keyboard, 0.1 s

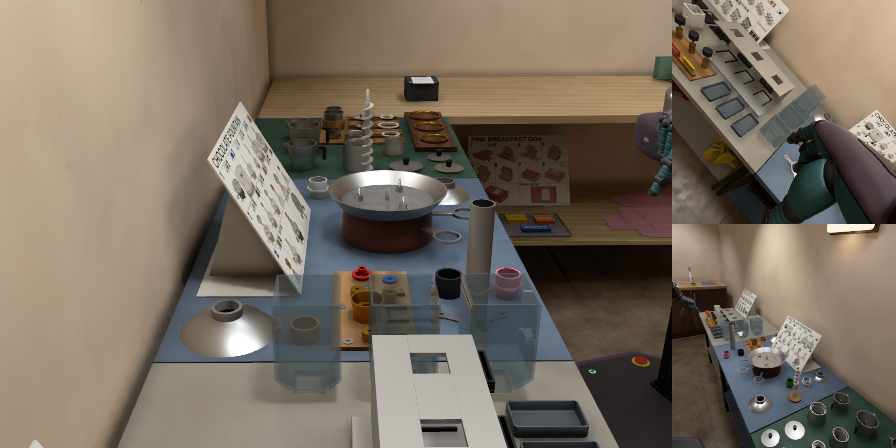R 480 339 934, 0 100 0, -96 0 -29, 72, tips 15 -12 123, 16 105 124, 6 44 74, -10 40 66, -21 39 60. Base. Camera 642, 0 39 92, 100 1 0

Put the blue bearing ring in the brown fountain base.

> x1 B 16 21 -1.2
